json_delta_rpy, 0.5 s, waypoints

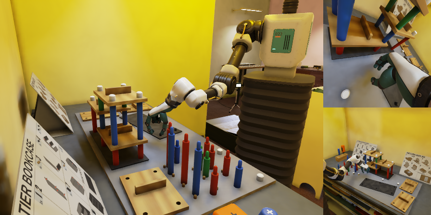R 578 -368 74, 1 0 -100, 30 -95 1, 31, tips 15 24 124, 24 69 126, 6 70 125, -10 40 66, -22 39 60. Base. Camera 1281 143 450, -79 -54 -30, -57 82 1

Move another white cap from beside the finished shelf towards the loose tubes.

{"arm": {"position": {"x": -44.3, "y": -195.3, "z": -11.8}, "rotation": {"roll": -1.8, "pitch": -1.9, "yaw": -3.3}, "thumb": {"thumb_x": 0.1, "thumb_y": -0.7, "thumb_z": 0.1}, "index": {"index_x": 0.0, "index_y": 0.1, "index_z": 0.0}, "middle": {"middle_x": -0.1, "middle_y": 0.6, "middle_z": 0.1}, "ring": {"ring_x": 0.0, "ring_y": 0.1, "ring_z": 0.1}, "little": {"little_x": 0.4, "little_y": 0.5, "little_z": -0.4}}, "base": {"forward": 0.1, "left": 0.0, "turn_left": 0.0}}
